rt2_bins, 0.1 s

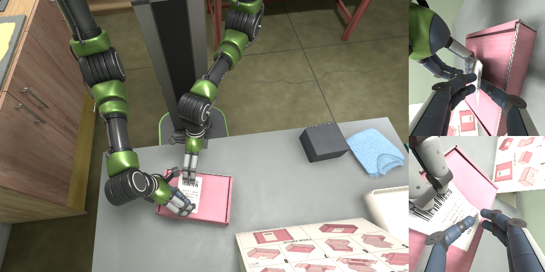R 563 -18 92, 33 62 -71, 77 25 58, 11, tips 0 -13 144, 12 14 147, -12 15 147. L 482 -2 103, 79 -25 -56, -53 17 -83, 3, tips 0 12 145, 12 -9 147, -12 -8 147. Base. Camera 709 51 819, -46 1 -89, 12 99 -5

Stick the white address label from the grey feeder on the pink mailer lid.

0 128 128 128 128 128 128 209 128 127 128 128 128 128 128 128 128 128 128 129 128 128 128 196 128 132 128 128 126 128 128 126 128 128 128 128
